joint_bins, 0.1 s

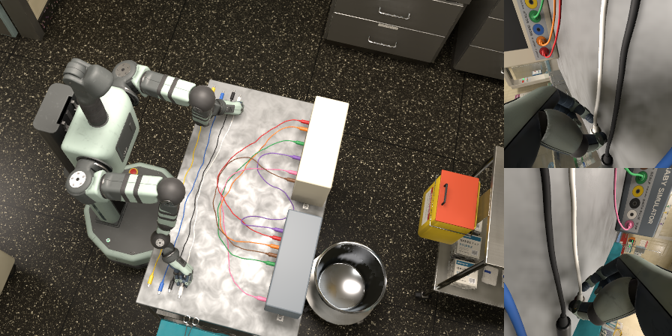R joints 107 -7 -7 123 46 48 16, 427 -387 11, 4 -70 -71, 100 5 0, 8, tips 12 24 104, 13 54 106, 5 37 62, -8 34 55. L joints 107 -9 -7 123 47 43 19, 424 384 10, 0 71 -71, -100 0 1, 8, tips 12 -25 104, 13 -55 105, 6 -37 62, -8 -34 55. Torso joints 750. Base. Camera 720 -692 2026, -7 37 -92, 97 25 2

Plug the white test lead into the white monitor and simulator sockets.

128 128 128 128 128 128 128 26 128 129 128 128 126 129 128 128 128 128 128 128 128 128 128 128 128 128 128 16 128 127 128 128 129 128 128 128 127 128 128 128 128 128 128 128
